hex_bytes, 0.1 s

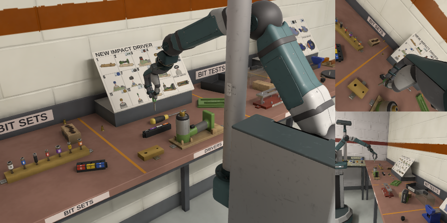R -74 432 1168, 0 100 0, -64 0 77, 6, tips 16 34 124, 21 55 125, 4 56 126. Base. Camera 690, -2 40 92, 100 4 0

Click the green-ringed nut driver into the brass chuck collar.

800800800800800800FFF80080080080080080080080080081A800802
